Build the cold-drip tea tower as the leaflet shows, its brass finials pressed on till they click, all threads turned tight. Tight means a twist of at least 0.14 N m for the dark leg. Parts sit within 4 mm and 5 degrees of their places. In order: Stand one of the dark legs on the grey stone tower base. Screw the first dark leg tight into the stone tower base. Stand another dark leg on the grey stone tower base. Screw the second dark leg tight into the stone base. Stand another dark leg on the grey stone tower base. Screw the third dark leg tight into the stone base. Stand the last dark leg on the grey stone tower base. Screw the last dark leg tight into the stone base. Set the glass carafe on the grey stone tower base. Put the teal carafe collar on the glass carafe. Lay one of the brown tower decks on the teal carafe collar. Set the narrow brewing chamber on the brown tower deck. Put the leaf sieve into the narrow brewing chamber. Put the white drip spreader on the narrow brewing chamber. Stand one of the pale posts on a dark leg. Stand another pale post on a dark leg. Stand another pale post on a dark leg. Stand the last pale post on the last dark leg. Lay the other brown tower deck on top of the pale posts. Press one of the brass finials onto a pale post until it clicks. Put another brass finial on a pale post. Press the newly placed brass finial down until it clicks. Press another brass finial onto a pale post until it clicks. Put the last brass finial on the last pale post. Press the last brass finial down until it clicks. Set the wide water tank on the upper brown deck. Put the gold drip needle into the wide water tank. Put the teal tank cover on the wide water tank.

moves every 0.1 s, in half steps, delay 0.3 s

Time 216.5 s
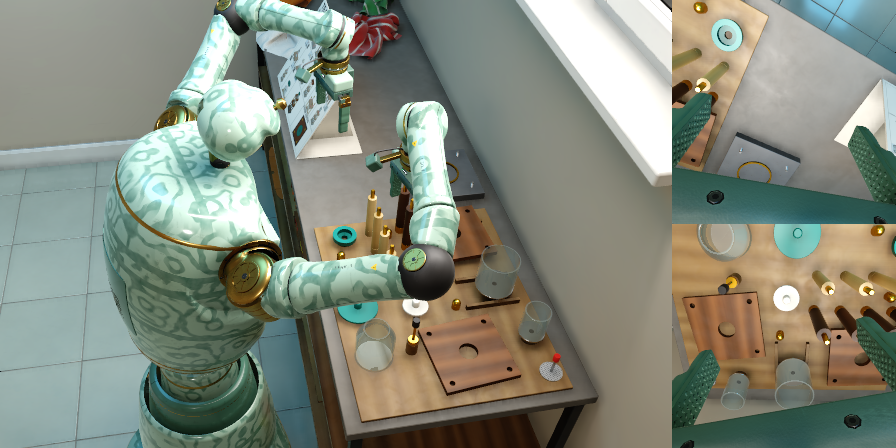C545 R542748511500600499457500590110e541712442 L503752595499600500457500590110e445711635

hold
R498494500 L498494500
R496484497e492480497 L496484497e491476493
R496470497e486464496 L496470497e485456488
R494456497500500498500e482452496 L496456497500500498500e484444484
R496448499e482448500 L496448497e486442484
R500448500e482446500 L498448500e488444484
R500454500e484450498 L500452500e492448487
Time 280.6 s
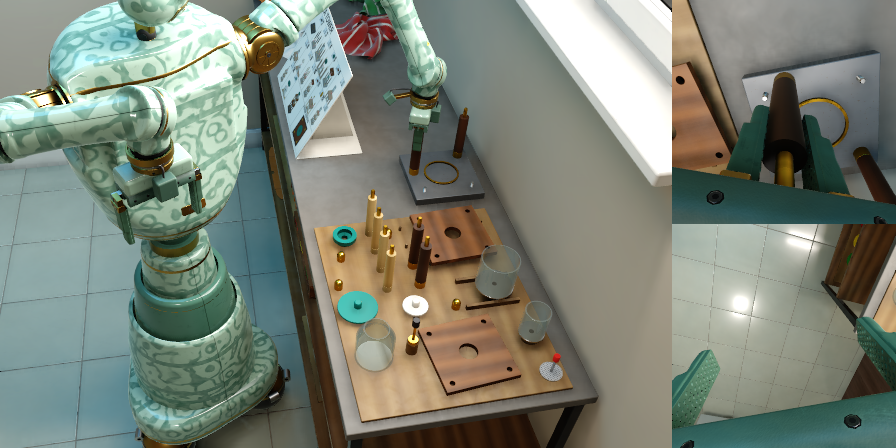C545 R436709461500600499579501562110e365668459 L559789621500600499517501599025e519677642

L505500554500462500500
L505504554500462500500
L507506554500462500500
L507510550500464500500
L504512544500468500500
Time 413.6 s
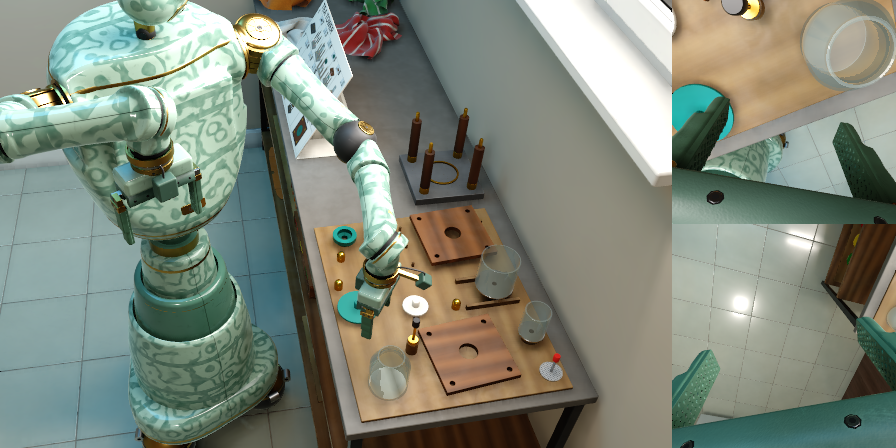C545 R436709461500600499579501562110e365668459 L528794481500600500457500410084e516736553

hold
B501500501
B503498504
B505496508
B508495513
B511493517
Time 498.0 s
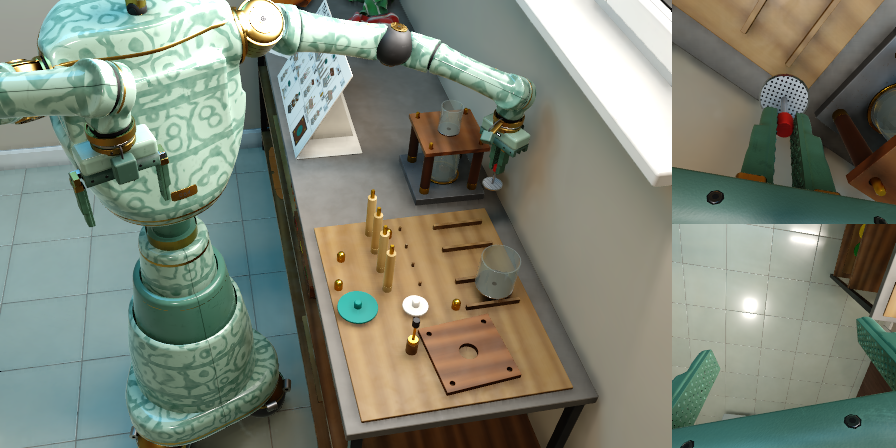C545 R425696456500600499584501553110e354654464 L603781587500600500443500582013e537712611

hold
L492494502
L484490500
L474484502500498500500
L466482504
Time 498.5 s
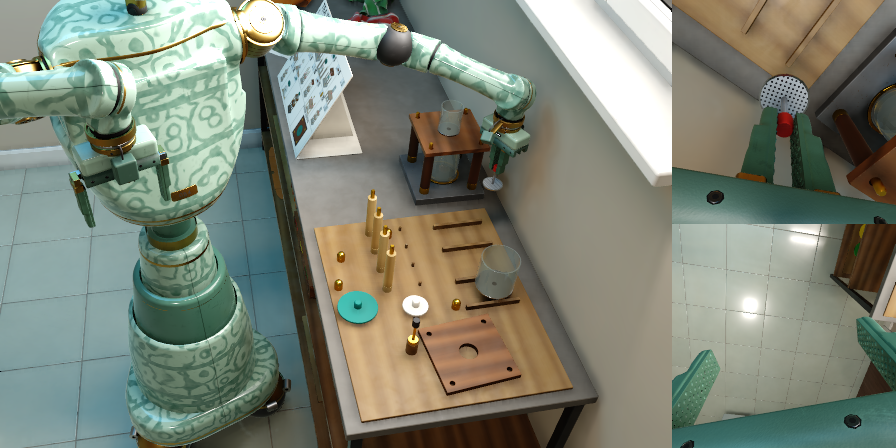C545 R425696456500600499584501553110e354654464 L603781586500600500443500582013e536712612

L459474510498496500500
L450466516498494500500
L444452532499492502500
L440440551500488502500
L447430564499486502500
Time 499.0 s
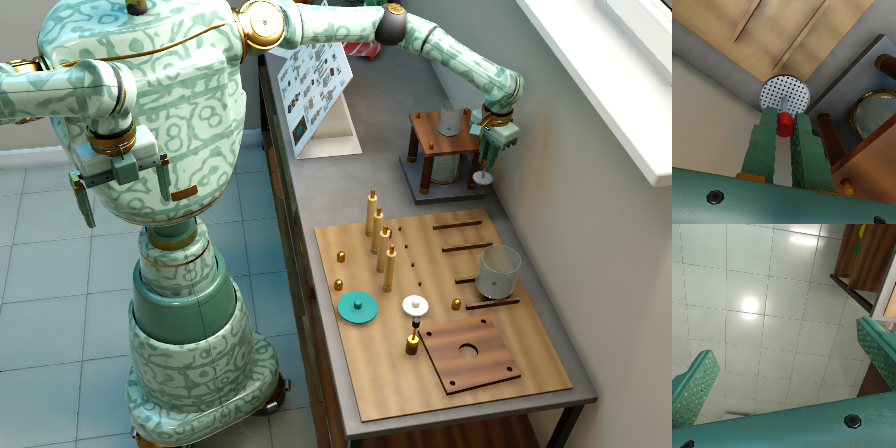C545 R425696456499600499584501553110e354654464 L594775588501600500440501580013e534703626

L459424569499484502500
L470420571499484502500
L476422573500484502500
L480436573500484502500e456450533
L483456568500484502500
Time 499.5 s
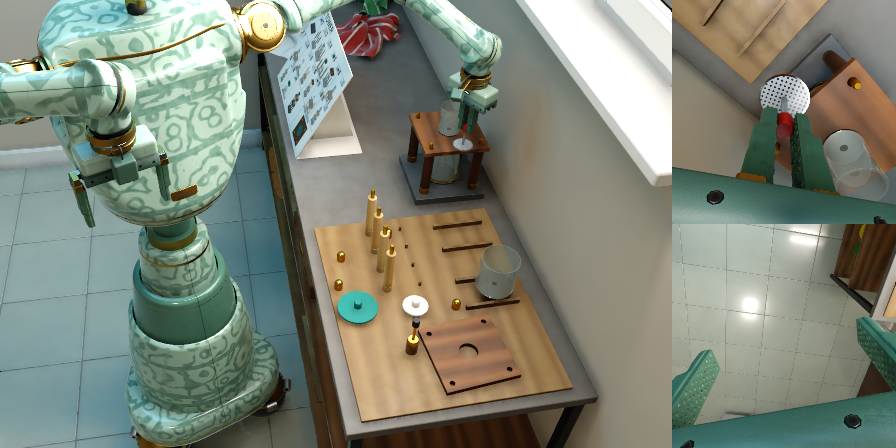C545 R425696456500600499584501553110e354654464 L583760602500600500432501573013e526683638

L487476557500488500500
L492490543500492500500
L496496534500494500500
L497500531500494500500
L499504531502494500500
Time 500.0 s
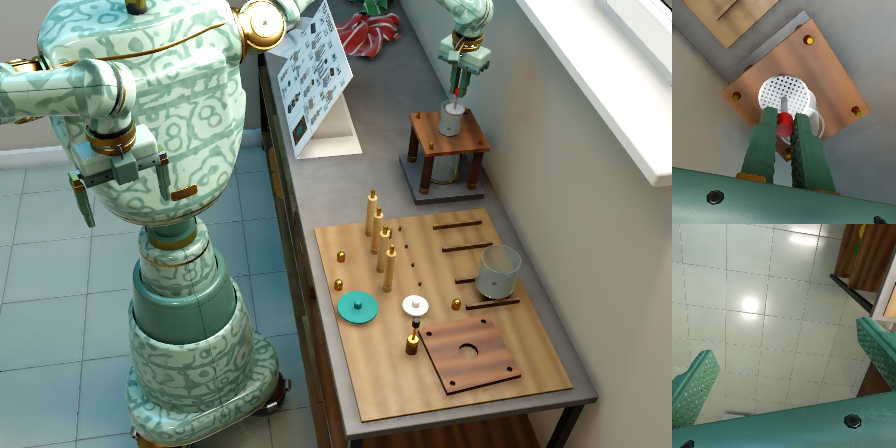C545 R425696456500600499584501553110e354654464 L578748619500600500423500564013e515669646

L501506531502494500500
L505510528500494500500
L506512527500494500500
L507512523500496500500
L507510521500496500500
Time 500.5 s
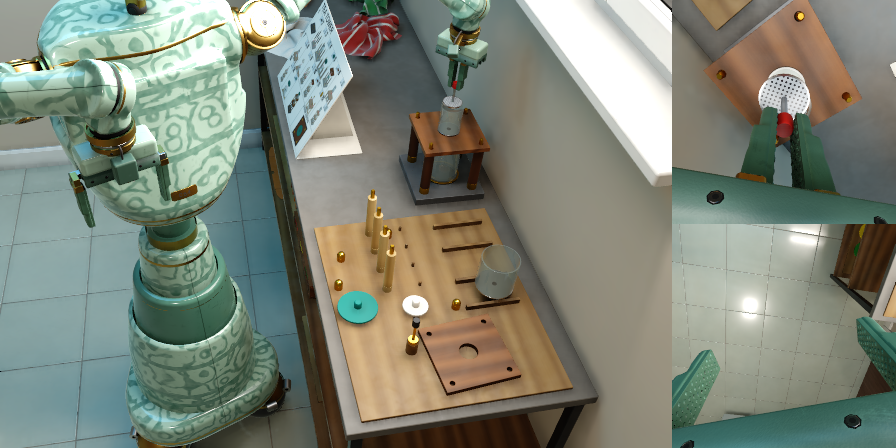C545 R425696456500600499584501553110e354654464 L578749627500600500420500560013e514669648

L505508511
hold
hold
hold
hold
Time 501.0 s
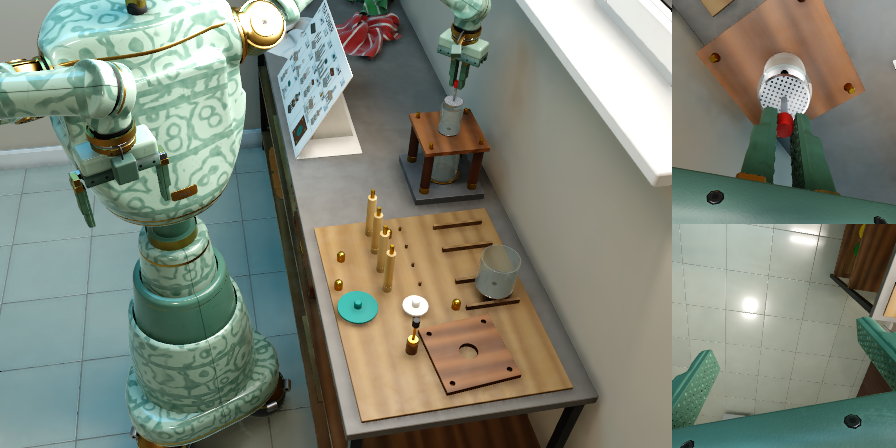C545 R425696456500600499584501553110e354654464 L580752631500600500418500558013e514671647

L498502500
L498504500
L498506499501500498500
L498508499
L498510499
L500510500
L500510500
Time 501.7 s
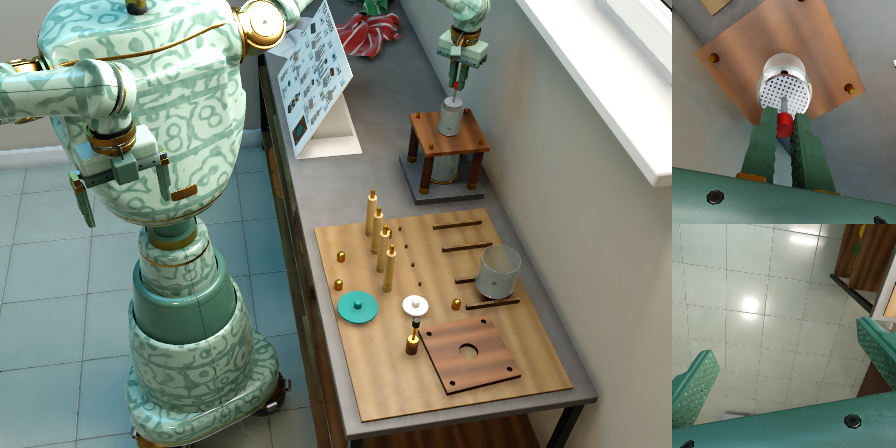C545 R425696456500600499584501553110e354654464 L580753631501600501418500558013e514671648

L500510500
L498510500
L499510502
L500510500
L500510500
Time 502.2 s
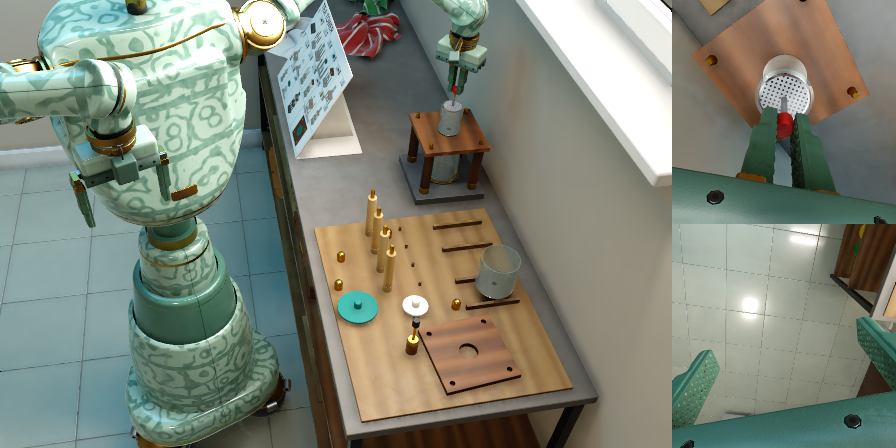C545 R425696456500600499584501553110e354654464 L580756631501600501418500558013e515672647

L500510500
L498510500
L498510500
L500512500
L500512500
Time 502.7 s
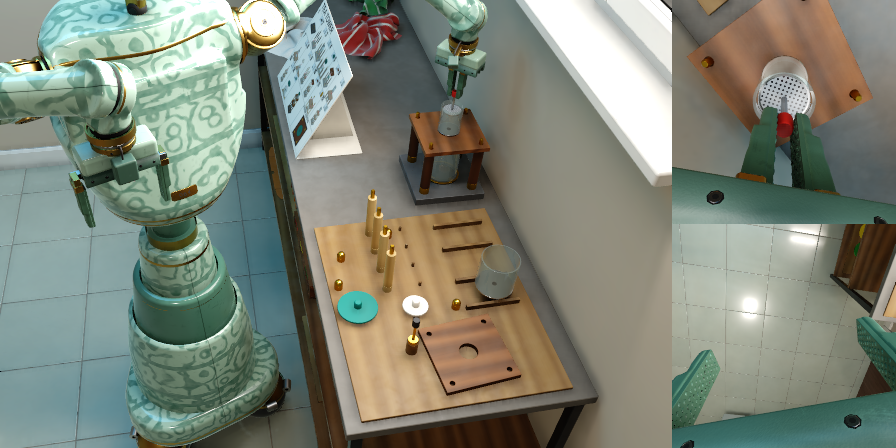C545 R425696456500600499584501553110e354654464 L580759631501600501418500557013e516673647

L500510500
L500510500
L500510500
L498510500
L498510500
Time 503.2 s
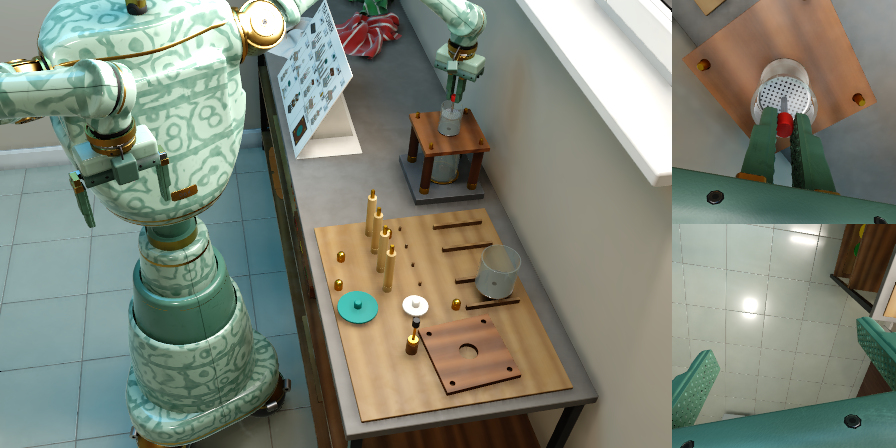C545 R425696456500600499584501553110e354654464 L580762631501600501418500558013e517674647

L500510500
L500510500
L500510500
L498510500
L498510500
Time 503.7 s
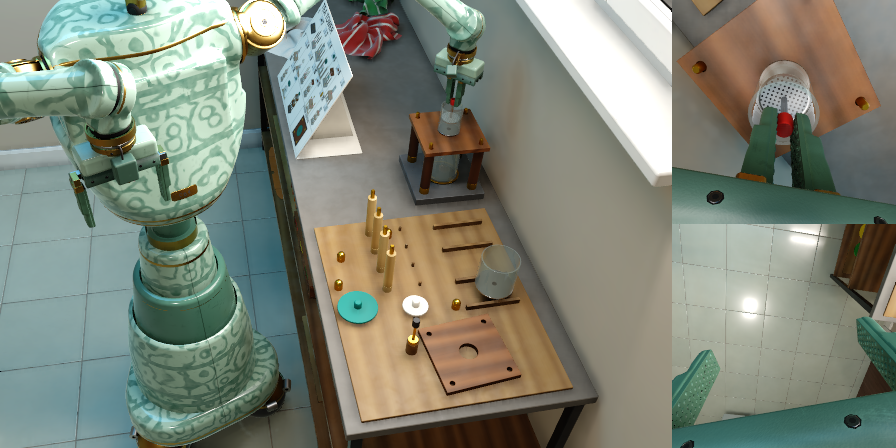C545 R425696456500600499584501553110e354654464 L580765631501600501418500557013e518676646

L500510500
L500510500
L500510500
L500510500
L499510502
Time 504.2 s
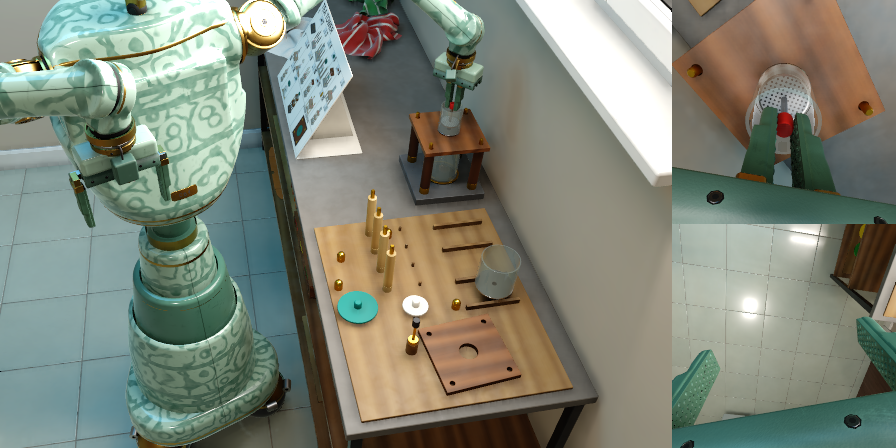C545 R425696456500600499584501553110e354654464 L580768631501600501418500557013e518677646

L499510502
L500510500
L500510500
L500508500
L500506500
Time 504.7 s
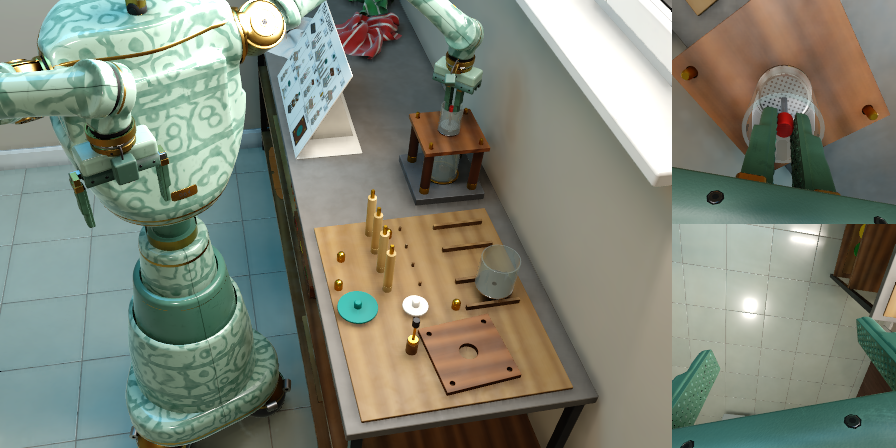C545 R425696456500600499584501553110e354654464 L580771631501600501418500557013e519678645

L498504500
L498504500
L500500500
hold
hold
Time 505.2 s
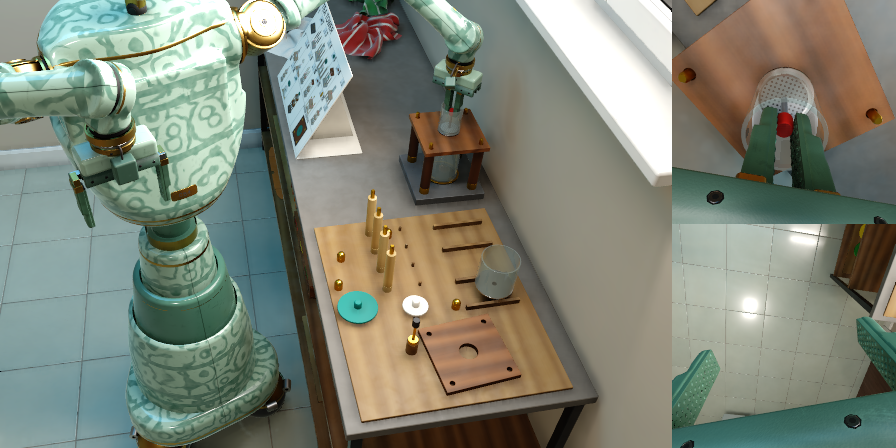C545 R425696456500600499584501553110e354654464 L580773631501600500418500557013e520679645

hold
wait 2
L498500500500500500510
L498500500500500500508
hold
hold
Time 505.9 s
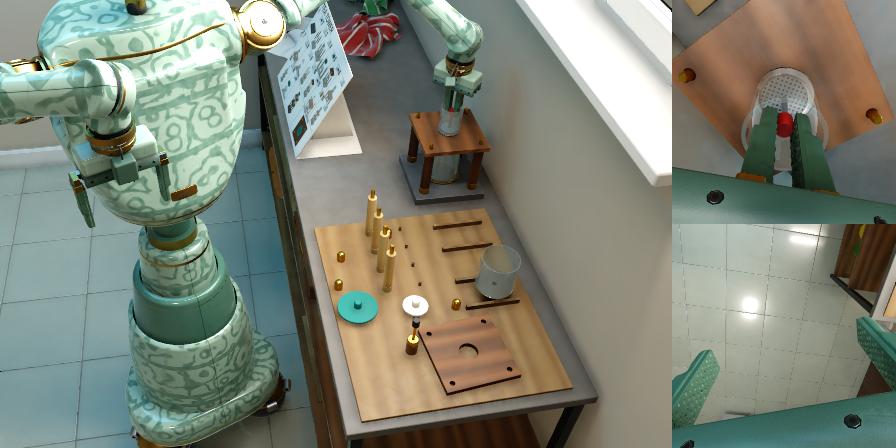C545 R425696456500600499584501553110e354654464 L580773631501600501418500557013e520679645

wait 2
L500486500
L500470500
L498444499
L494426491500502500500
L488422466500510500500
L479436437500520502500
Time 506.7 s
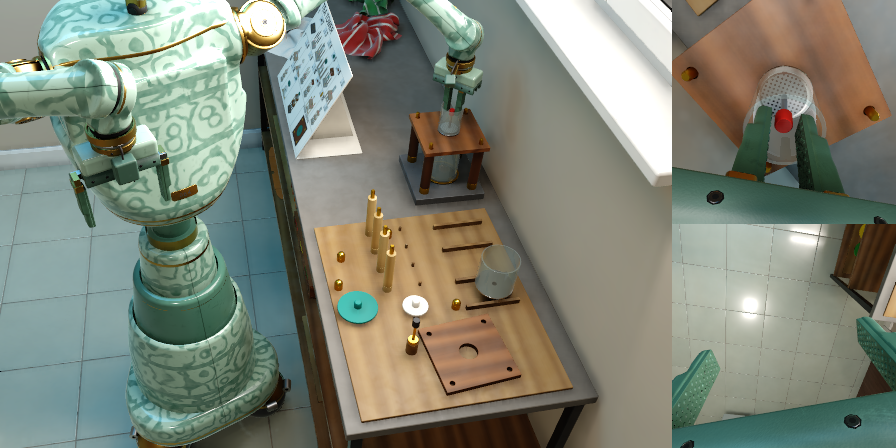C545 R425696456500600499584501553110e354654464 L580769631501600501418500558021e518676646

L475468413500528502500
L476502401499530502505
L478528396498530500500
L478544400498530500506
L479550402500530500500
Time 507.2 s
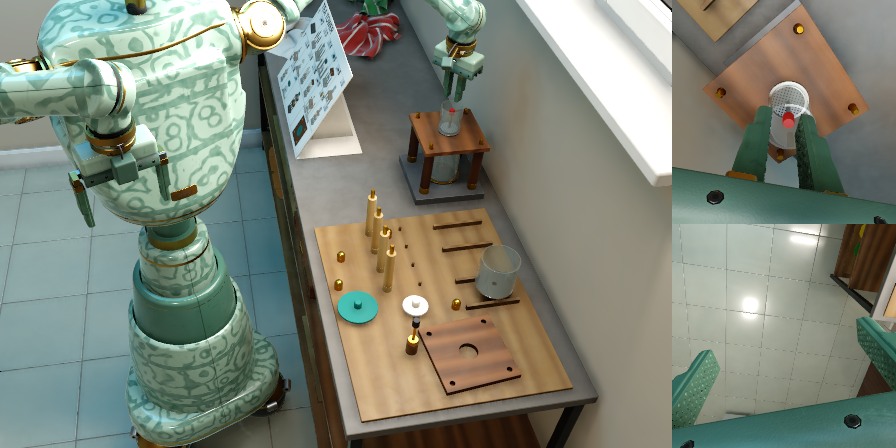C545 R425696456500600499585501553110e354654464 L575754617501600501428500569021e516670645

L477552405500528500503
L479552404498528500500
L479552404498530500504
L479552404500530500500
L477552405500530500504
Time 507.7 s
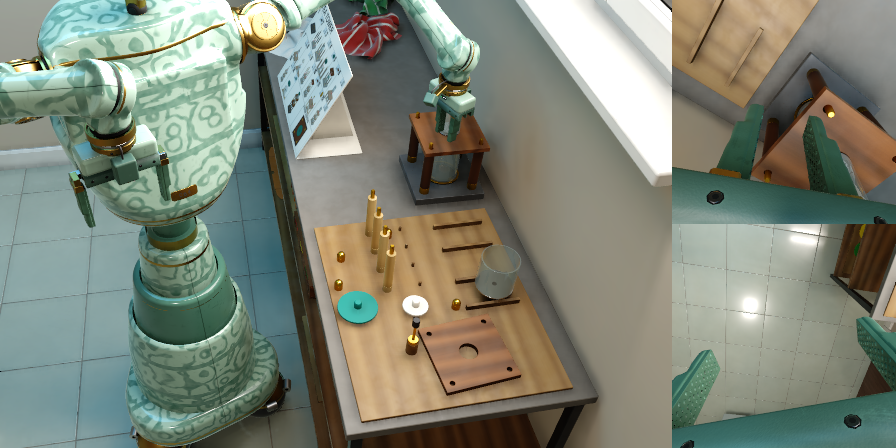C545 R425696456500600499584501553110e354654464 L569766591500600501449499586033e526682638

L479552404498528499500
L480552406498528499503
L480552406500528500500e517580434
L479552404500528500500e514576427
L479550404500530498500
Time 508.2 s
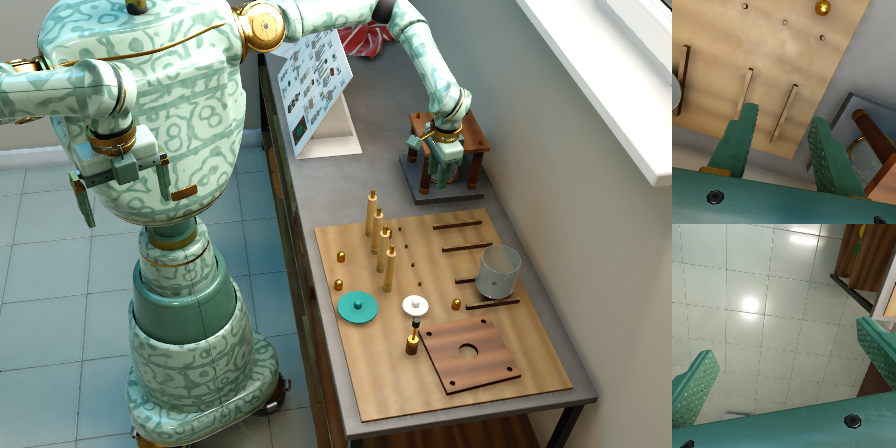C545 R425696456500600499584501553110e354654464 L564780567500600500473500596044e533704626

L478552407500530498500
L480552406500528498500
L478554407500528500500
L480552406500530500500
L480552408500528498500
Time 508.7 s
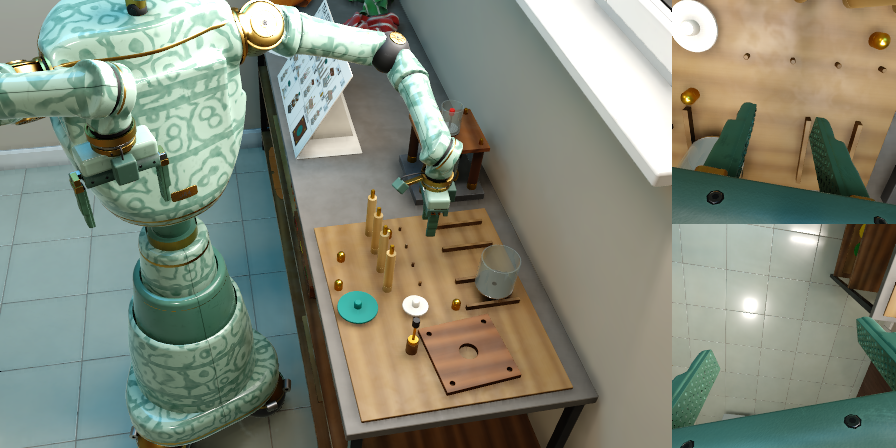C545 R425696456500600499584501553110e354654464 L559794542500600500499500600044e535723605

L482558422500524498500
L486558440498520499500
L491548463498512499500
L496534482500506498500
L501518496
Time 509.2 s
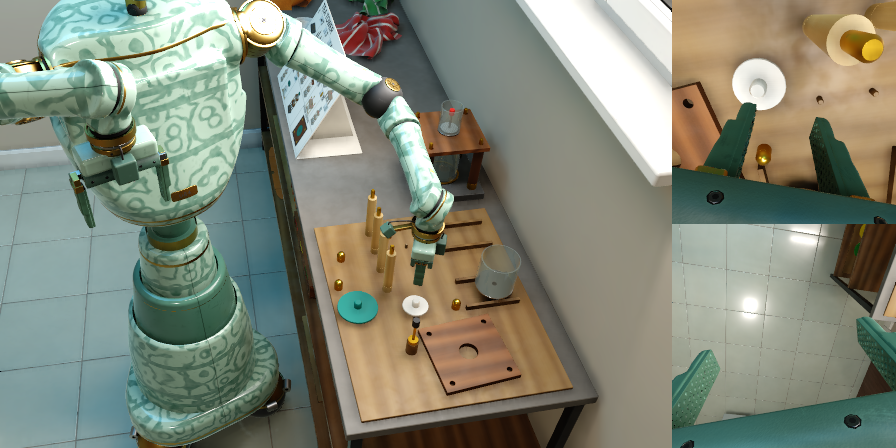C545 R425696456500600499584501553110e354654464 L553809519499600501522499597044e529735582

hold
hold
hold
hold
hold
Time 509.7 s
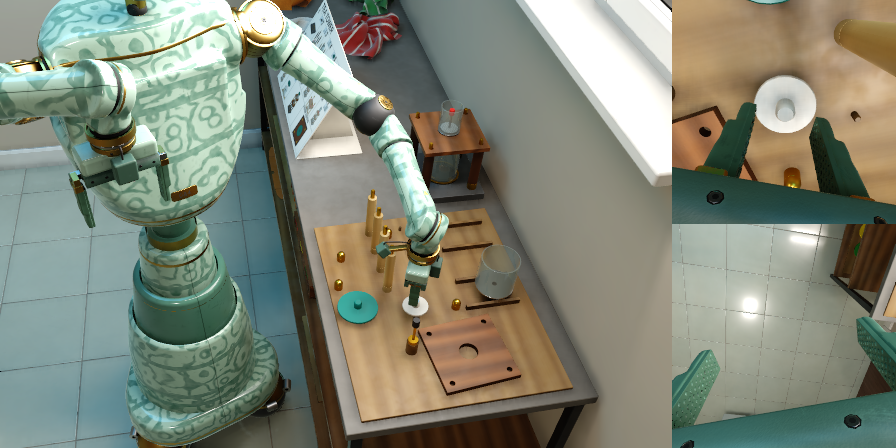C545 R425696456500600499584501553110e354654464 L553815515500600500527500596044e526737578

L500498502
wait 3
L502510501
L505520503
L504530501
L502534500498500500500
L502530500
L500522502
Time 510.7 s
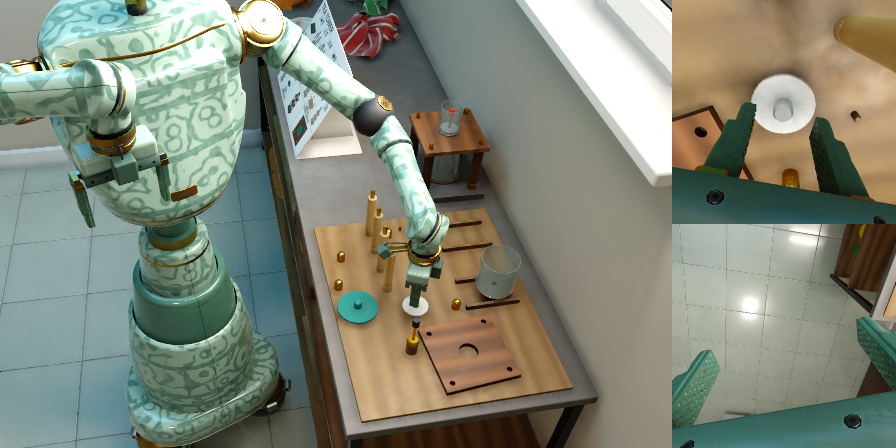C545 R425696456500600499584501553110e354654464 L554817516500600500527500596044e525738577

L500512502
hold
hold
L498498500500500500464
hold
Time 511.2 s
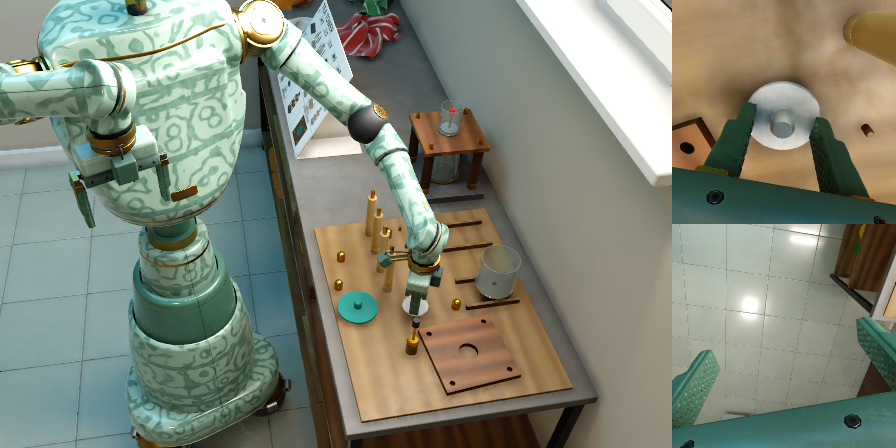C545 R425696456500600499584501553110e354654464 L554824516500600500527500596044e523740575

hold
L500500500
hold
hold
L500488500
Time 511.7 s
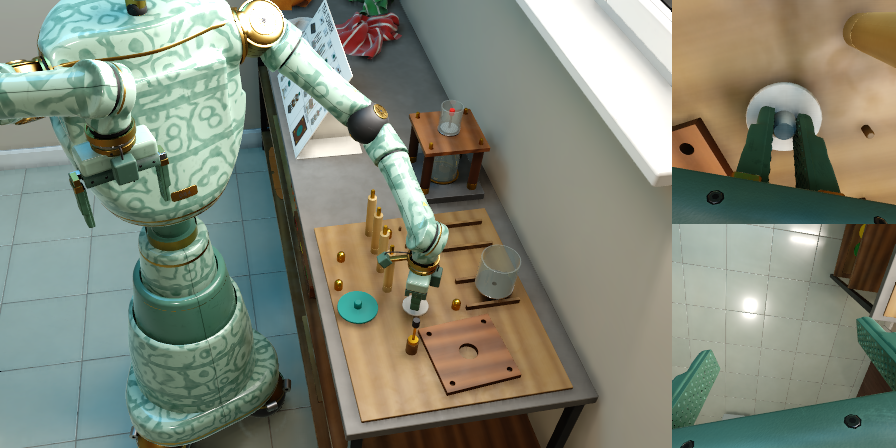C545 R425696456500600499584501553110e354654464 L554823516500600500527500596017e523740575

L501472504
L505448519500494500500
L507432537500488500500
L513428563500482502500
L515434583500476502500
L518440594500472502500
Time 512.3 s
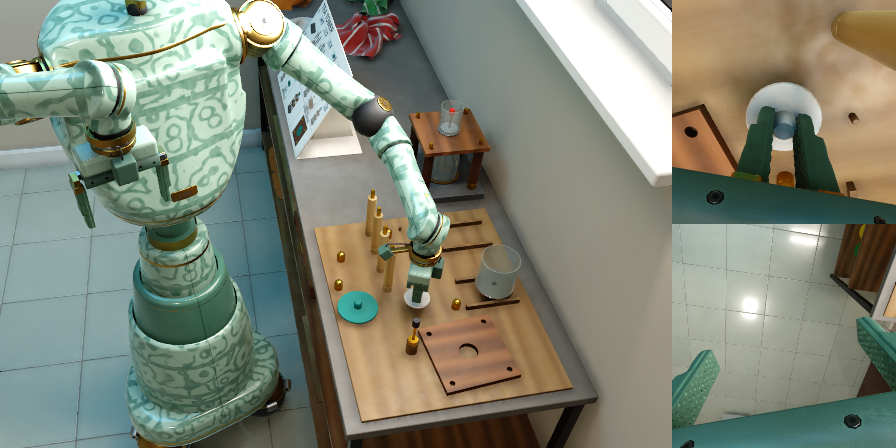C545 R425696456500600499584501553110e354654464 L555816518500600500524500597017e526738579

L519442596500470502500
L519444596500470502500
L519444596500470502500
L519444598500470502500
L521442598500470502500
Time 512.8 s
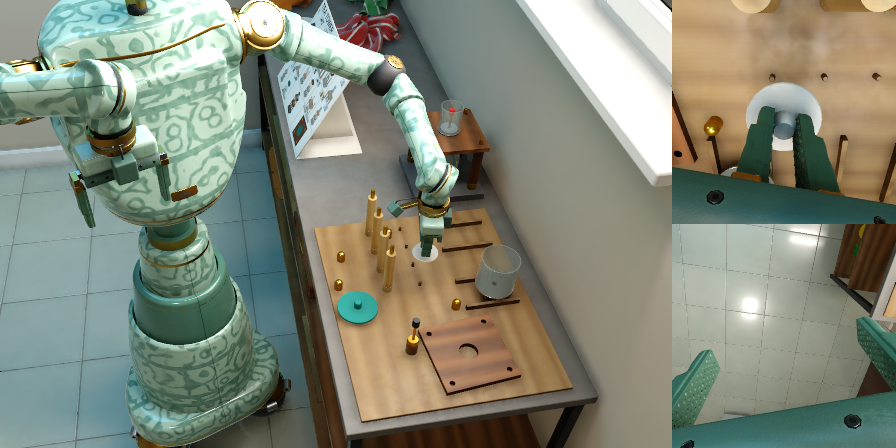C545 R425696456500600499584501553110e354654464 L560798542500600499499501600017e534724607

L521442596500470502500
L519442596500470502500
L519442598500470502500
L519442598500470502500
L521442598500470502500
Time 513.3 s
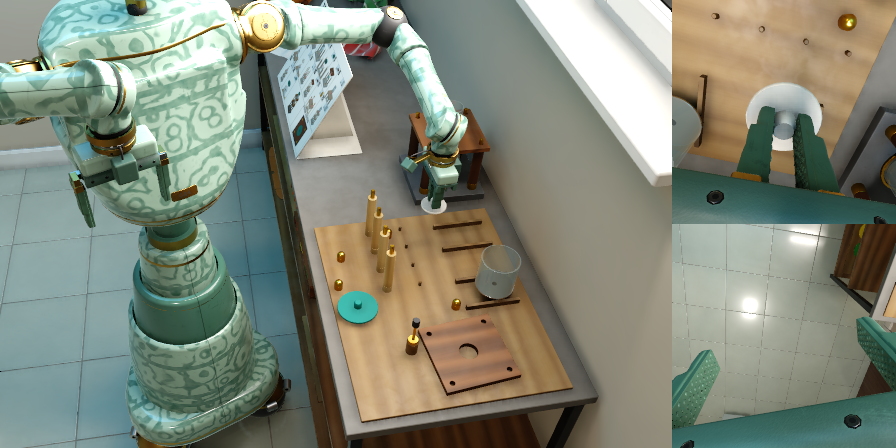C545 R425696456500600499584501553110e354654464 L565784566500600499473501596017e533704627

L519442598500472500500
L521442596500472500500
L519442596500470500500e464438531
L519442596500470502500
L519444598500470502500
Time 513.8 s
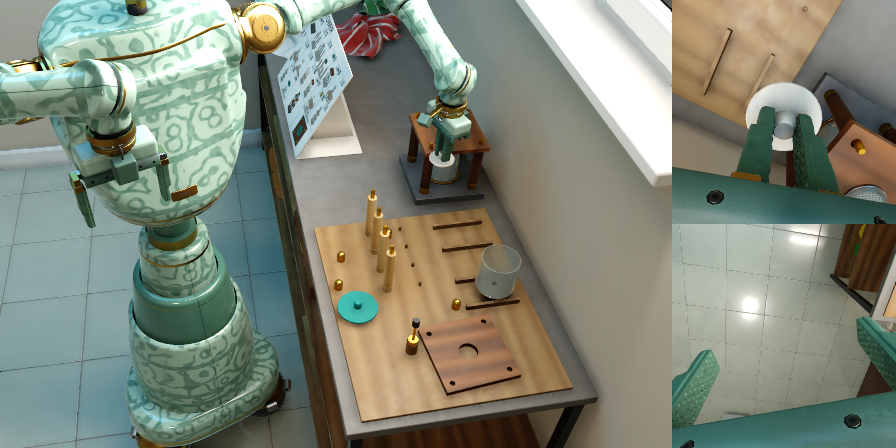C545 R425696456500600499584501553110e354654464 L570769591500600499449501586017e526680638

L520452600502470501500
L522466600502470500500
L523486597500472500500
L523502587500474500500
L519510563502482500500
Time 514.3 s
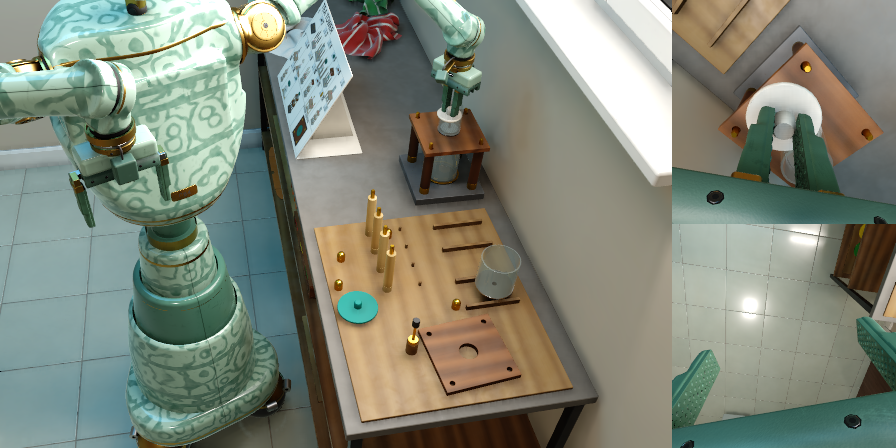C545 R425696456500600499584501553110e354654464 L575756617499600499427500569017e517669644

L513508538502488500500
L506504517
hold
hold
hold
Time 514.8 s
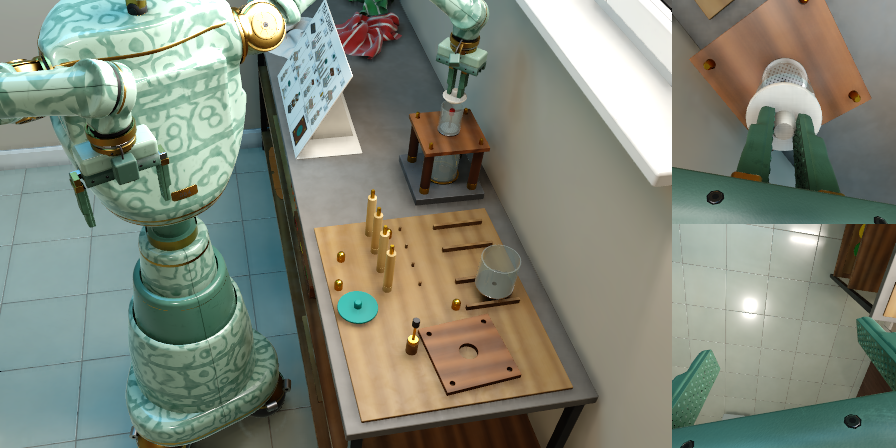C545 R425696456500600499584501553110e354654464 L580758631499600499418500557017e517671645

hold
hold
hold
L498498499
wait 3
L498502500
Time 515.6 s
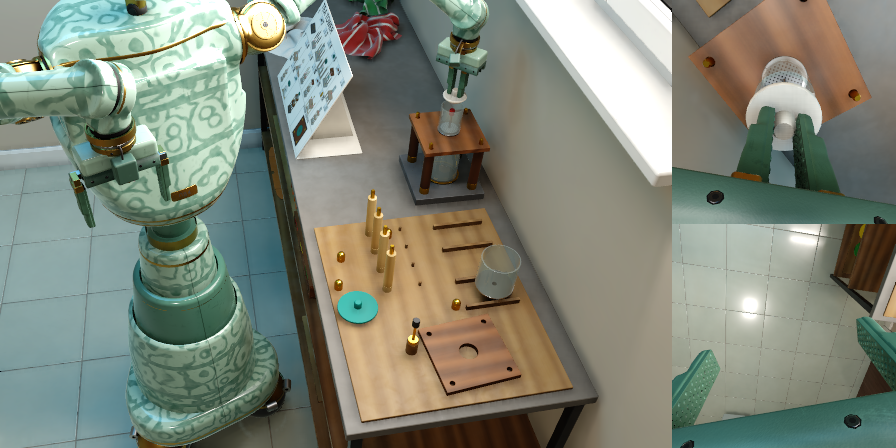C545 R425696456500600499584501553110e354654464 L580758631500600499418500557017e517670645

L498504500
L500506500
L500506500
L498508500
L498510500
L500510500
L500510500
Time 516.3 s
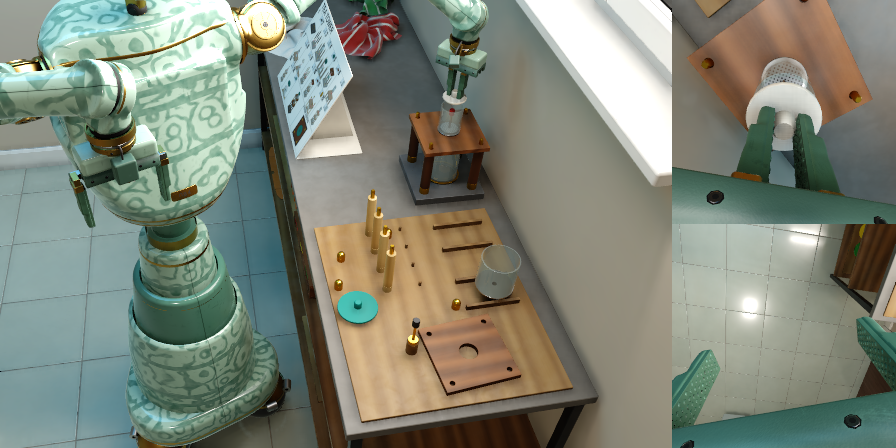C545 R425696456500600499584501553110e354654464 L580759631499600500418500557017e517671645

L498510499
L498508499
L500508500
L500510500
L500510500
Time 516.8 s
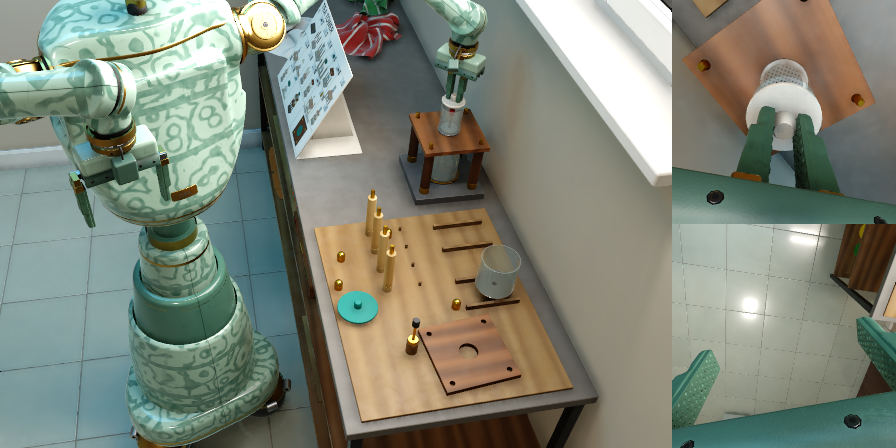C545 R425696456500600499584501553110e354654464 L579762631499600499418500557017e518672645

L498510500
L499508502
L498508500
L500508500
L500498500
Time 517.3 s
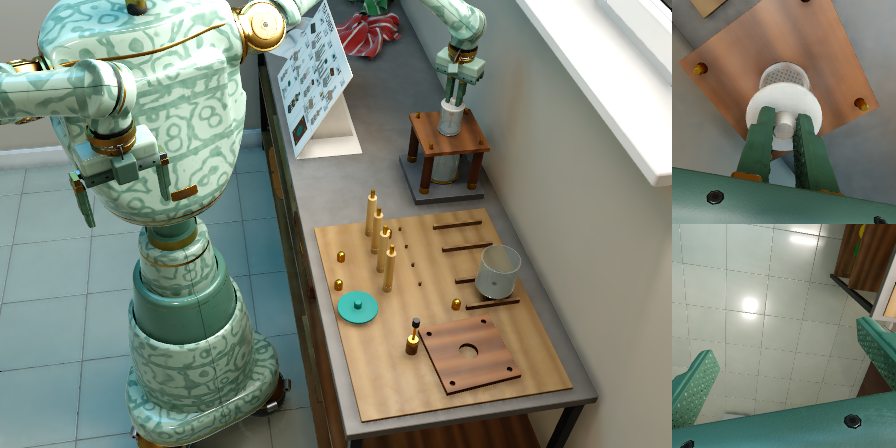C545 R425696456500600499584501553110e354654464 L579765631499600499418500557017e518674644

hold
hold
hold
hold
hold
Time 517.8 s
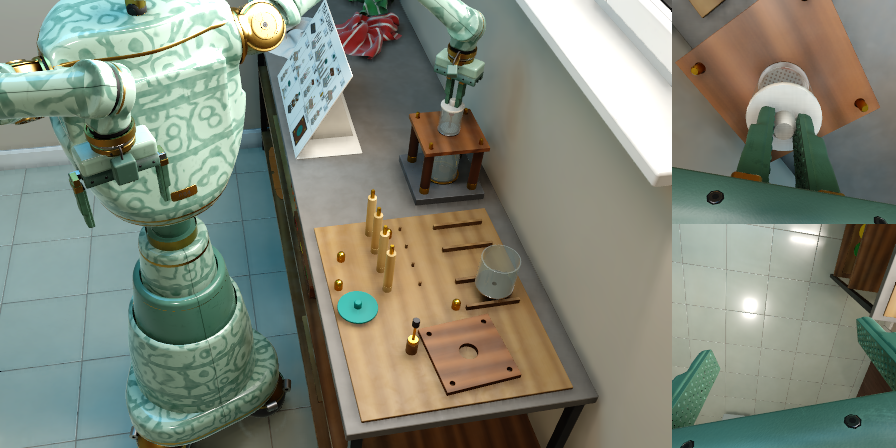C545 R425696456500600499584501553110e354654464 L579765631499600499418500557017e518674644

L500500500500500500519
hold
hold
hold
hold
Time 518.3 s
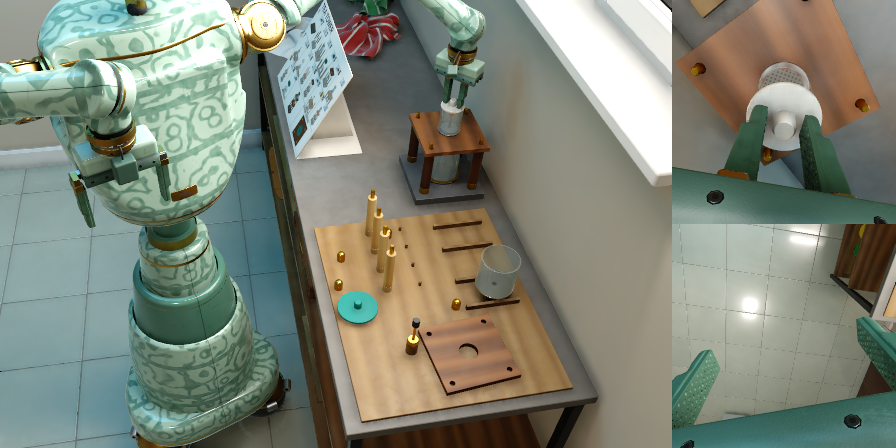C545 R425696456500600499584501553110e354654464 L580765631499600499418500557036e519674644

hold
L496490499
L491480498
L483464498
L477456497
L479462497
L483474498500500500500
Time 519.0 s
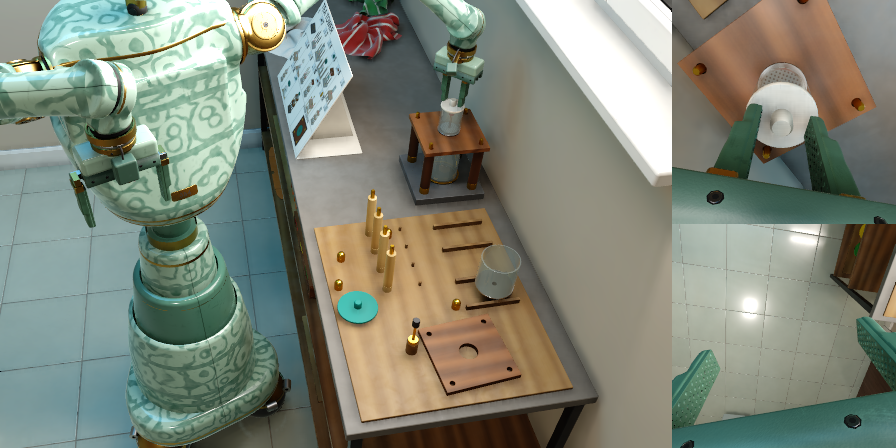C545 R425696456499600499584501553110e354654464 L578761630500600500418500557036e517671645

L491488498
hold
hold
hold
R498498500
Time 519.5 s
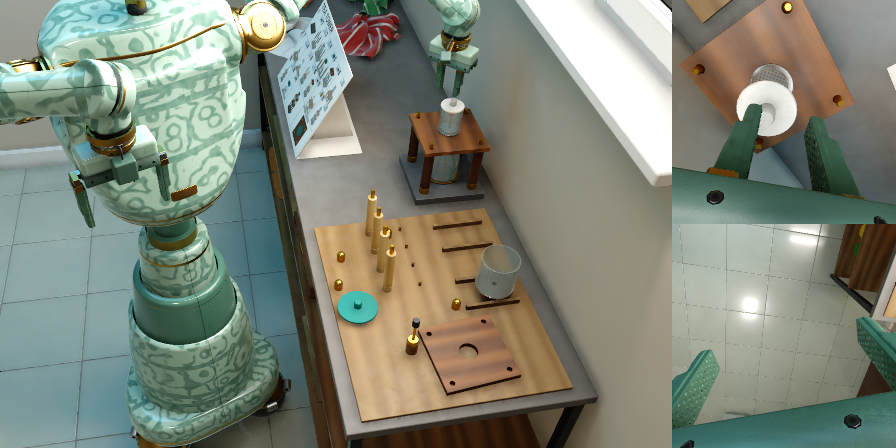C545 R425696456500600499584501553110e354654464 L574756630500600500418500557036e513666646

R498488500e499488502 L500488500e503480493
R499472502e499472504 L500472500e505458486
R499458502e499458506 L499458502e505444486
R498458500e501456506 L499458502e504446491
R500466500e501462504 L500464502e504456493
R502482500e500478502 Le504472493
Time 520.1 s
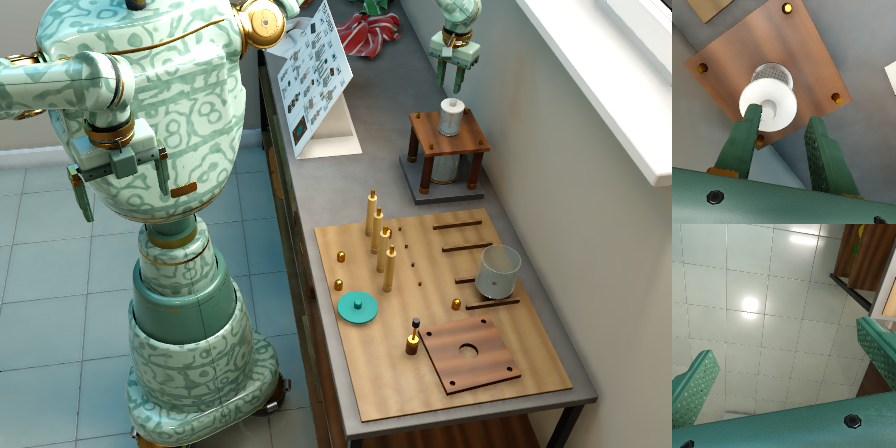C545 R425691456500600499585501553110e354649465 L574751630500600500418500557036e514659644

L500496498
hold
hold
R498498500
hold
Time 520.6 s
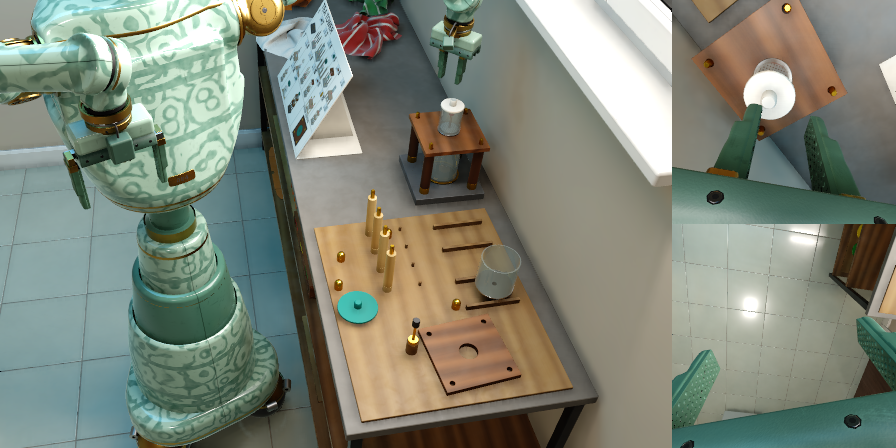C545 R425687456499600499584501554110e354644465 L575746630500600500418500557036e515653643

L498500499500502500500
L495502495501508498500
L489506488503516497500
L484512483503526497500
L483516479503532497500
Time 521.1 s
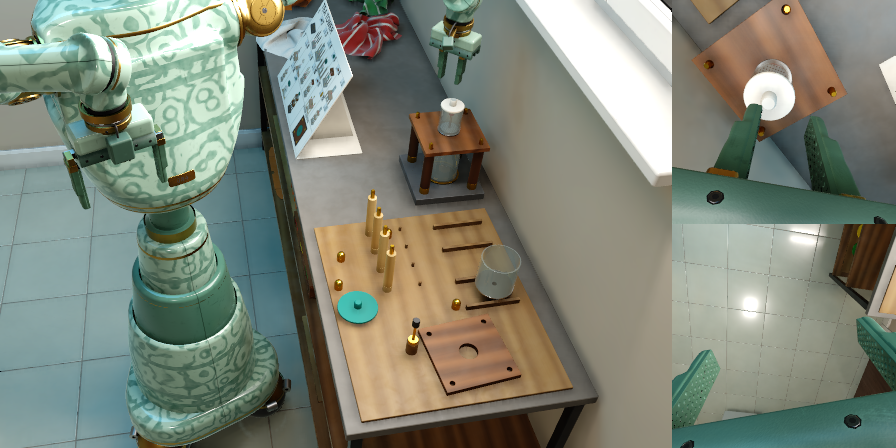C545 R425687456500600499584501553110e354644465 L574747629500600500419500559036e514652643

L480516476503536497500
L479518474503538495500
L478518474503538495503
L478518474503538495500
L479516472503538495500
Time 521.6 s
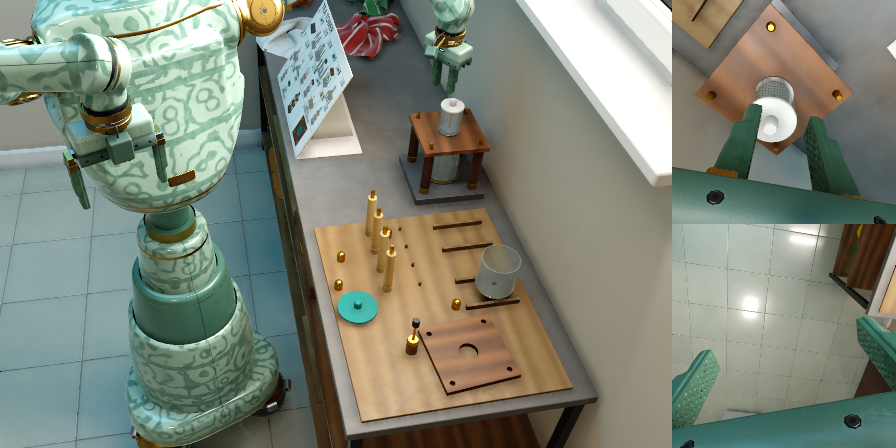C545 R425687456500600499584501553110e354644465 L570751624504600503439500579036e514652643

L479518472503536495500
L479518472503536495500
L477518473501538494500
L477518473501538494504
L477518473501538494500
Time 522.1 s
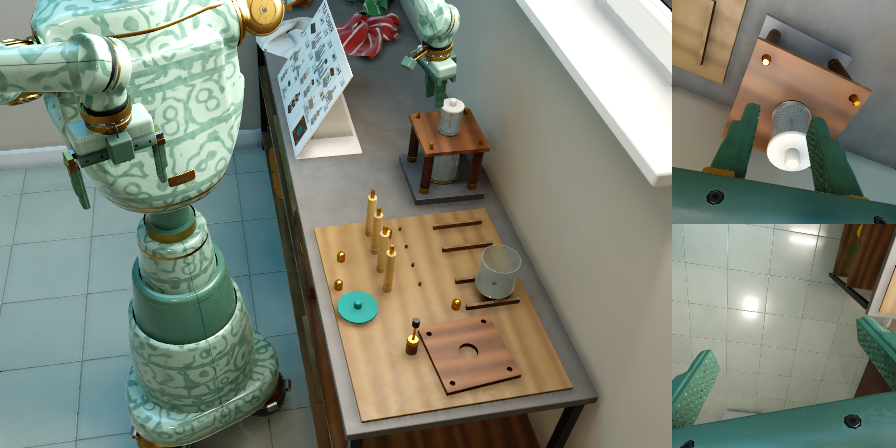C545 R425687456500600499584501553110e354644465 L564756617509600503469500595039e514652644

L479518472501538496500
L479518472501538494500
L479518474501536494500e500514508
L477518473499536494500e500514508
L477518471499538494504
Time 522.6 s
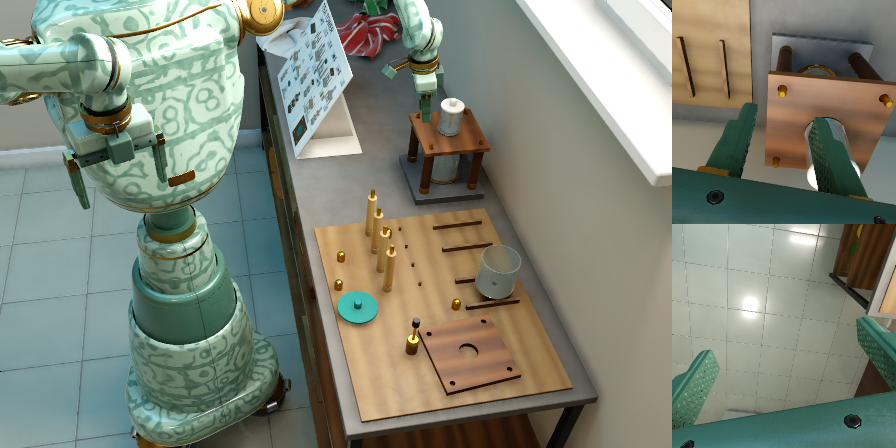C545 R425687456500600499584501553110e354644465 L558760610515599500504500600043e514653644

L477518473499538494500
L479518470499538494500
L479516470499536494500
L477518471497538495503
L477518473497538497500
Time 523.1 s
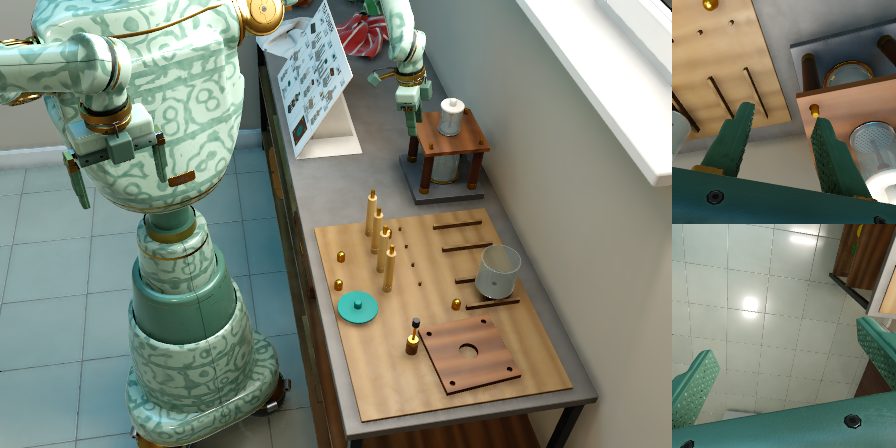C545 R425687456500600499584501553110e354644465 L553765602519598493537500593047e515657645

L477518473497538497500
L477518471497536495500
L477518471495538495500
L477516471495538497500
L475518471497538497500
